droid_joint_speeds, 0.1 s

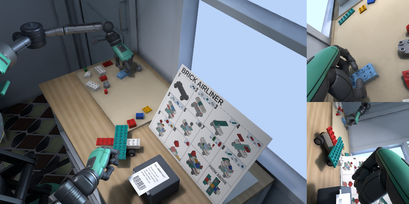R joints 50 60 -34 116 104 -44 -74, 535 -113 963, 61 35 -71, -14 93 34, 0, tips 21 44 80, 17 48 125, 6 44 75, -10 40 66, -22 39 60. L joints 81 76 -72 66 119 -68 -63, 541 499 860, -1 -1 -100, -70 72 0, 11, tips 17 -28 107, 18 -65 108, 7 -44 65, -10 -42 57, -22 -41 51. Torso joints 187. Base. Camera 622 -628 1717, 4 72 -69, 100 -6 0

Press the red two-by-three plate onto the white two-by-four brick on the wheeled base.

[0.01, -0.01, 0.00, 0.00, -0.01, 0.00, 0.00, 1.00, 0.000, 0.000, 0.000, 0.000, 0.000, 0.000, 0.000, 0.000, 0.000, 0.000, 0.000, 0.000, 0.000, 0.000, 0.000, 0.10, 0.01, 0.07, 0.01, -0.08, -0.14, 0.09, 0.88, 0.000, 0.000, 0.000, 0.000, 0.000, 0.000, 0.000, 0.004, 0.016, 0.000, 0.000, 0.000, 0.004, 0.001, 0.012, 0.000, 0.000, 0.000, 0.00]
